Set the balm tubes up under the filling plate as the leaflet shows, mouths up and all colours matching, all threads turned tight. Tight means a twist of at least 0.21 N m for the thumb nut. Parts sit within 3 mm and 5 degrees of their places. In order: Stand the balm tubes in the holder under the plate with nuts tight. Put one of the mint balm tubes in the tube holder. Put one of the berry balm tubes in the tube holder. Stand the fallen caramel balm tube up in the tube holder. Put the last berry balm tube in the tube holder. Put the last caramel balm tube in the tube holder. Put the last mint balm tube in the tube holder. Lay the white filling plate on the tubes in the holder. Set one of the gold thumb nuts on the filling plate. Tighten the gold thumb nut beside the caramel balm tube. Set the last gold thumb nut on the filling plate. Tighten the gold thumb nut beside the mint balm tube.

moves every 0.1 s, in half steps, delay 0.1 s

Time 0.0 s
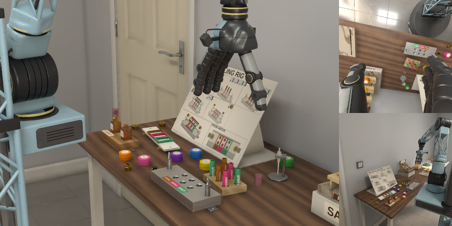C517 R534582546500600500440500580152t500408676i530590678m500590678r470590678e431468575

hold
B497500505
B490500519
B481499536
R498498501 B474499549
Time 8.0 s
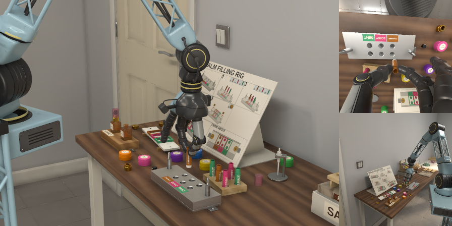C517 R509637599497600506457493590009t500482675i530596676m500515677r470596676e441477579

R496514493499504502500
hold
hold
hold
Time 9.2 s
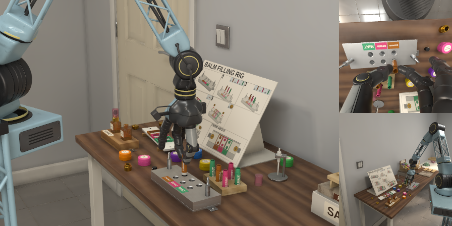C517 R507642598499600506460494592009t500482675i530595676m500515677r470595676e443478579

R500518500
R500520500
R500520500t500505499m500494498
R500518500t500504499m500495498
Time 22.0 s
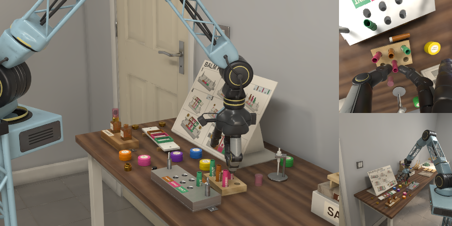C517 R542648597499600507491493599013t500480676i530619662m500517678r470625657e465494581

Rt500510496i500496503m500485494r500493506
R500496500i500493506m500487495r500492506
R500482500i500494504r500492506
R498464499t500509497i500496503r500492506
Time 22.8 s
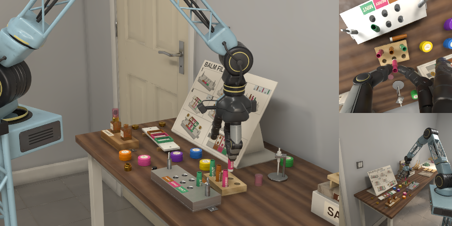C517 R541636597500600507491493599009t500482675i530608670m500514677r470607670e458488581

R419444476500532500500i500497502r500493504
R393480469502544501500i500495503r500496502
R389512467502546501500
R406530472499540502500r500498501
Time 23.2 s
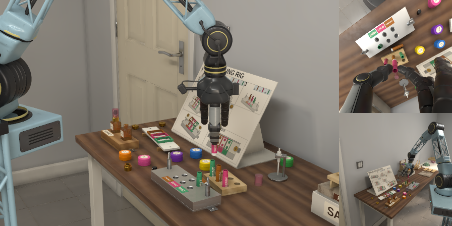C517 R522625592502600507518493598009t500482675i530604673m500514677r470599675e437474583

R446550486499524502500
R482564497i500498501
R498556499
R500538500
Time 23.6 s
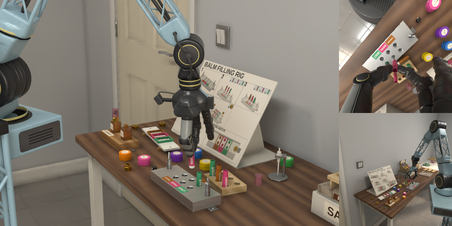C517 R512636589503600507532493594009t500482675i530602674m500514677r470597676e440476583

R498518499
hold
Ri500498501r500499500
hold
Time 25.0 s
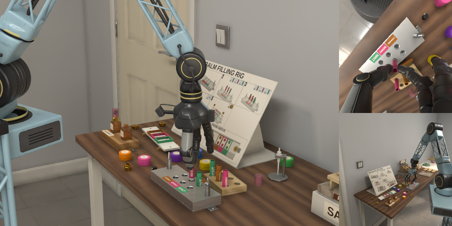C517 R513642589502600504532496595009t500482675i530599675m500514677r470594676e445478585

R500520500
R500520500
R500518500t500507498m500491497
R500512500t500502499m500497499
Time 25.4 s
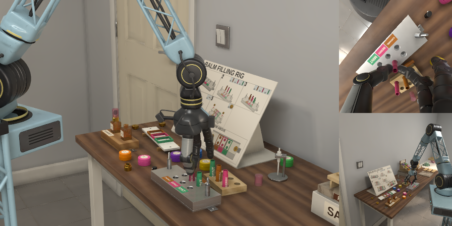C517 R513646589502600504532496595009t500482675i530599675m500514677r470594676e448480585

R500506500t500499500m500500499
Rm500501500
Rt500499500
Rt500499500m500501500
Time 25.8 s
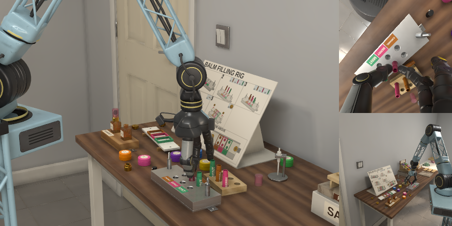C517 R513647589502600504532496595012t500480676i530599675m500516677r470594676e449481584

Rt500497500i500502499m500503500r500502499
Rt500493500i500509494m500507500r500511495
Rt500495500i500515491r500520489
Ri500516490
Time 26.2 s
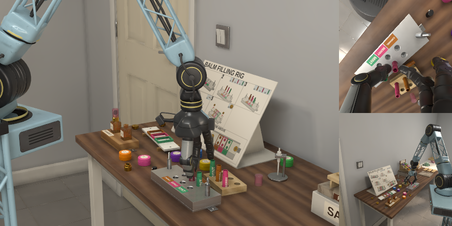C517 R513647589502600504532496595023t500475676i530608670m500521677r470605671e449481584

R500498500i500514490m500502501r500515490
R500480500t500499500i500507494r500511492
R501462504t500498500i500505496m500502500r500509493
R515452521500496500500t500495500i500505496m500505500r500506495
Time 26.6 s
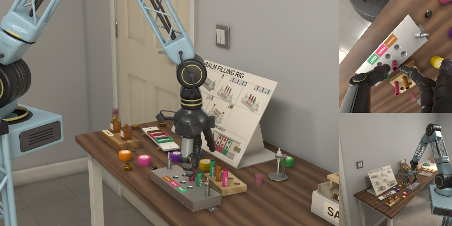C517 R513645589502600504532496595026t500474676i530619662m500523678r470620661e448480585

R531456536500488500500t500492500m500509500
R530468534497466497500t500489500i500504496m500511500
R519482522495444494500t500488500m500511500
R513490514496434493500t500488500m500511500
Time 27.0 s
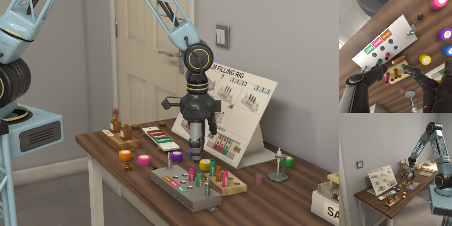C517 R518636596503600503514497599045t500465676i530623658m500533678r470624657e444477587

R511498512498436491500t500488500m500511500
R511514514498444493500t500490500m500510500
R509532511497456495500t500493500
R506552508499476496500
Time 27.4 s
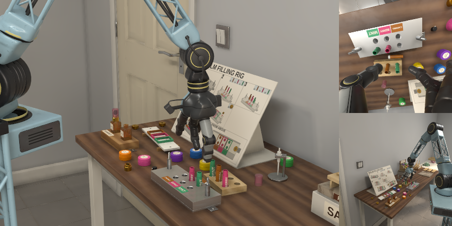C517 R521639599507600503466500594072t500452676i530625657m500547678r470624657e446479583

R501560502
R500552500
R500536500
R498516499
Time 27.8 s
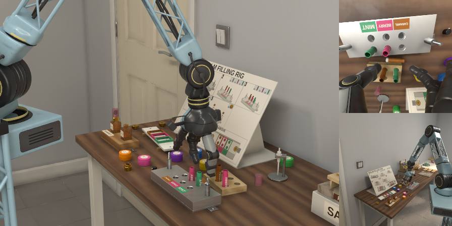C517 R521650599508600503463500593074t500450676i530625657m500548678r470624657e454484583

R498504499
R500500500
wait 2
R500506500
R499512498
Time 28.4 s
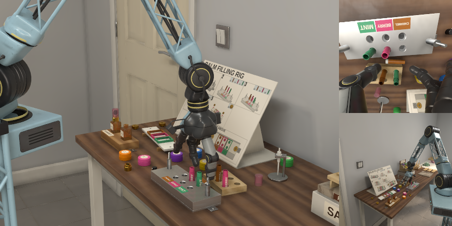C517 R521651599508600503463500593074t500450676i530625657m500548678r470624657e454485583

R501518498
R500520500
R500522500
R498524499
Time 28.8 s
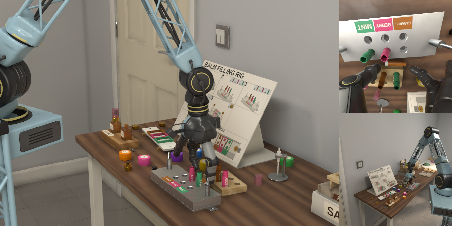C517 R521654599508600503463500593074t500450676i530625657m500548678r470624657e457486583

R500520500
R500516500
R500510500
R500508500
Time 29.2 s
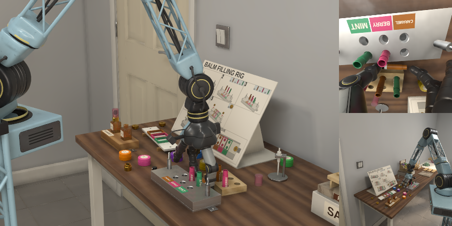C517 R521659599508600503463500593074t500450676i530625657m500548678r470624657e460489583

hold
hold
hold
Rt500504500m500497500
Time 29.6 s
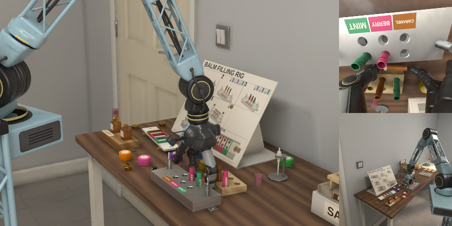C517 R521659599508600503463500593074t500450676i530625657m500548678r470624657e461489583

Rt500505500m500495500
hold
Rt500504500m500495500
Ri500499501m500496500r500499500
Rt500506499i500495505m500491499r500495504
Rt500509498i500493506m500487498r500493506
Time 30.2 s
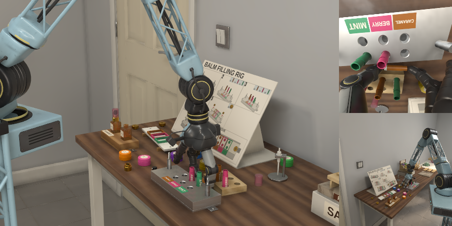C517 R521659599508600503463500593066t500454676i530624657m500544678r470624658e460489583

Rt500510498i500493506m500488498r500492506
Rt500504500i500492506m500498500r500492506
Rt500501501i500493505m500501501r500492506
Ri500498501m500501501r500497502
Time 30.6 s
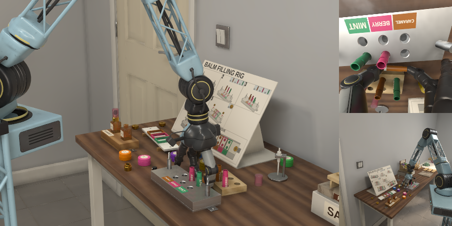C517 R521659599508600503463500593058t500458675i530616664m500539677r470615664e461489583

Ri500502498r500503498
Ri500506496r500507495
Ri500506496r500507495
Ri500504496r500506496
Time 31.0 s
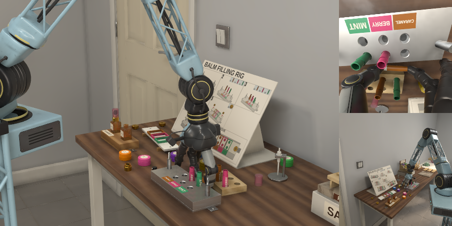C517 R521659599508600503463500593059t500457676i530618663m500540678r470616664e460489583

R496502505501498498500i500504497r500504497
R489502516503494497500
R484502525506492493500r500501499
R481500528507492492500i500504496
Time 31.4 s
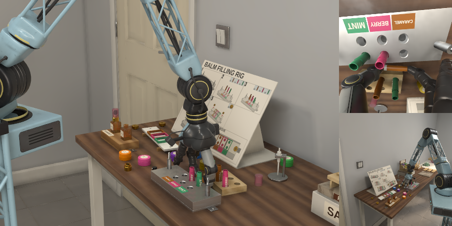C517 R520659601510599505461500592060t500457676i530620661m500541678r470621660e459488583

R481500530509494490500r500501499
R481502530509496490500
R481502528509498490500
R481502530509498490500
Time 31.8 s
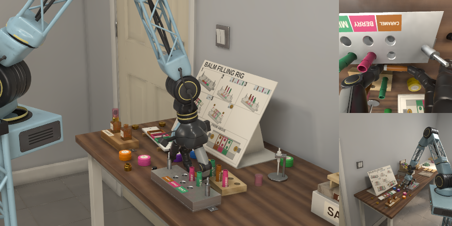C517 R516659607517598510457498590061t500457676i530619662m500541678r470622659e457487583

R479502529510500488500
R481502530510500488500
R483502530509500492500
R485502531
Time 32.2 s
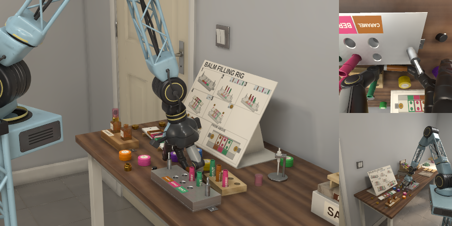C517 R512659613525595516456497590061t500457676i530618662m500541678r470622659e456485585

R485504531502498499500
R486504533
R489504532502498501500
R490502528
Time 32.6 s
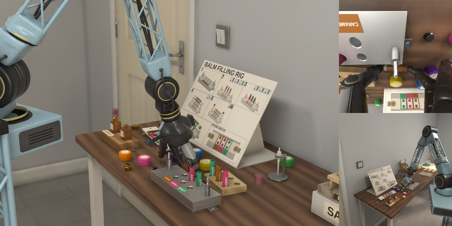C517 R510659619527595517456497590061t500456676i530618662m500541678r470622659e455485590

R492502521t500501500i500503498m500500499
Rt500499500i500501500m500499500
Rm500501500
Rt500499500i500499501
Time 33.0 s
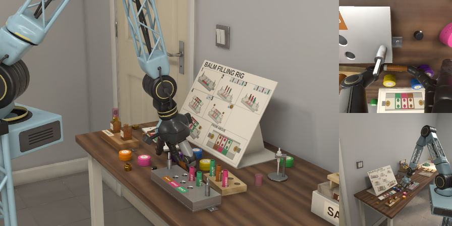C517 R508659623527595517455497589061t500456676i530620661m500541678r470622659e455484593

Rt500498500m500502500
Rt500498500m500502500
Rt500493500m500506500
Rt500491500i500503497m500506500r500501499
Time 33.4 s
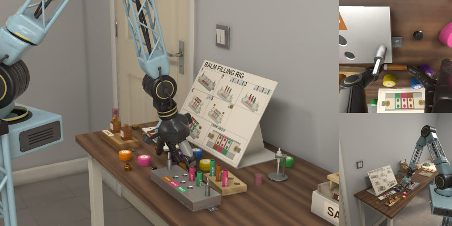C517 R508659623527595517455496589064t500455676i530619662m500543678r470622659e455484593

Rt500491500i500505496r500502498
Rt500493500
hold
Ri500504496r500501499
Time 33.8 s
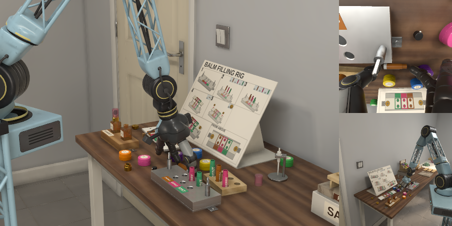C517 R508659623526595517455496589076t500448676i530620661m500548678r470624658e455484593

Ri500504496
Rt500498500i500504496
Rt500499500
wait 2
R501484498t500501500
R501468498
R498464499t500502500
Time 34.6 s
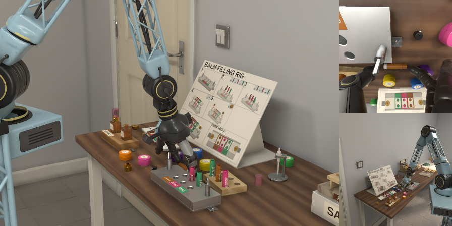C517 R509657623526595517455496589077t500447676i530621660m500548678r470624657e452482591

R500472500t500502500
R500484500
R500494500
Rt500501500
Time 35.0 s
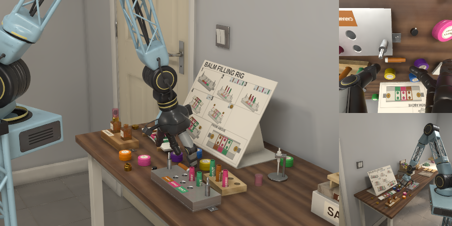C517 R508651623526595517455496589076t500449676i530621660m500548678r470624657e449480590

hold
hold
Rt500494502m500507502
Rt500481504m500520503
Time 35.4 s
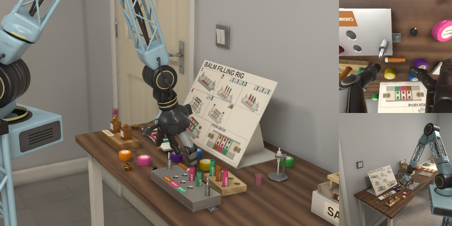C517 R508652623526595518455496589076t500449676i530621660m500548678r470624657e449480590

Rt500466502m500528502
Rt500466498m500533498
Rt500479498m500524497
Rt500491498
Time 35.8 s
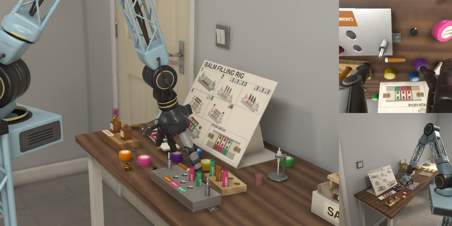C517 R508652623526595518455496589150t500413678i530621660m500586679r470624657e449480590

Rt500493498
Rt500496498
R500496500t500499499i500504496m500498500
R500478500t500504500m500494500
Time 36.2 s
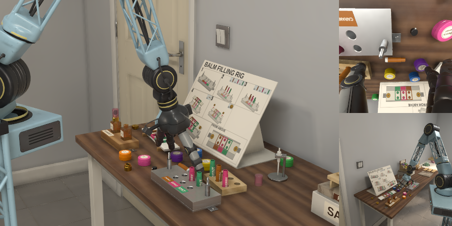C517 R508651623526595518455496589152t500408676i530621660m500590678r470624657e448480589

R500454500t500508500m500492500
R498422499t500510499i500504496m500491499
R500402500t500510499m500490499e410454480
R500430500500510500500t500509499m500490499e431466507
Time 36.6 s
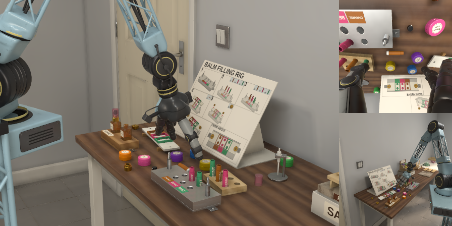C517 R508636623527595517455496589135t500420676i530620661m500578678r470624657e434472586

R499474504500524500500t500507500m500490500e468484530
R501498504500530500500t500506500m500490500
R499498502500530500500t500506500m500489501
R498498501501530498500t500507499m500489500
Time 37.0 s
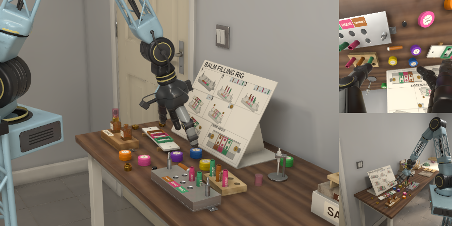C517 R508633623530595512474496596114t500427676i530620661m500565678r470624657e429469594

R499500502501528498500t500508500m500489500e491496545
R499500502500528500500t500508500m500489500
R500500500500528500500t500508500m500489500
R501500504499526498500t500509500m500489495e491500545
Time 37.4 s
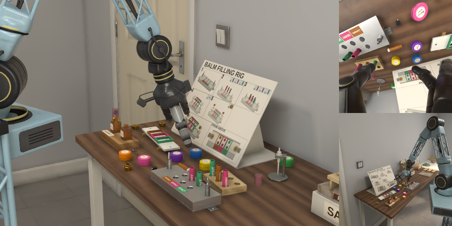C517 R508633623532595507493495600094t500435676i530620661m500553678r470624657e428469601

R499500502499526498500t500509500m500489490
R500502500498528499500t500510500m500489486
R499502502500530500500t500509500m500490487
R499500502501530498500t500509497m500490492e492504541
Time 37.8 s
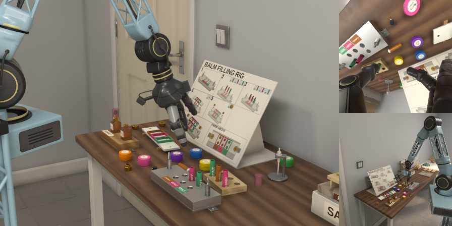C517 R508633624533594499516496599065t500447676i530620661m500535663r470624657e426469613

R500500500499532498500t500510492m500490496
R499502502498540499500t500511487m500494499e495508544
R500504506498548499500t500510485m500495500
R501506502501556498500t500510489e501514554
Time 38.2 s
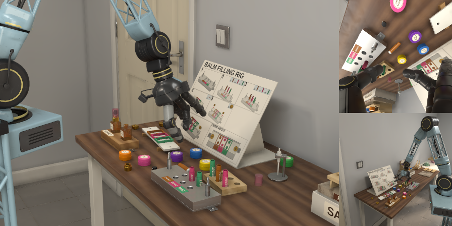C517 R508633624532594489544496590042t500461664i530620661m500526660r470624657e424471622

R501506504501562498500t500509494
R501506502499566498500t500507498
R501504504499568498500t500506500
R500518506499560498500t500496503m500498500
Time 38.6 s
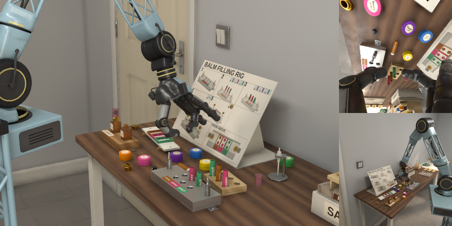C517 R508634624526593476577494563032t500469657i530620661m500525660r470624657e425473631

R500544506499544498500t500503501m500499500
R499568510500526500500m500501500
R497580512500510500500m500501500
R498570508
